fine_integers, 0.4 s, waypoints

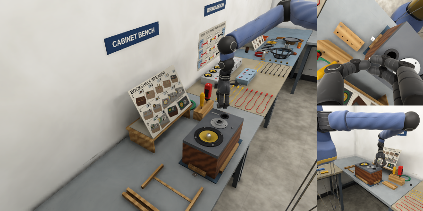R 578 -394 209, 1 0 -100, -43 90 -1, 0, tips 0 -11 158, 15 9 161, -15 6 159. Base. Camera 437 629 890, 40 -73 -56, -90 -44 -6
57802,-39387,20926,-6987,30523,-80,0,0,-1069,15805,1517,906,16052,-1517,598,15892,0,0,0

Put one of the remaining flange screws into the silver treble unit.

58585,-34168,23061,1307,31326,7,0,0,-943,15747,1517,618,15919,-1517,641,15899,-1,1,1
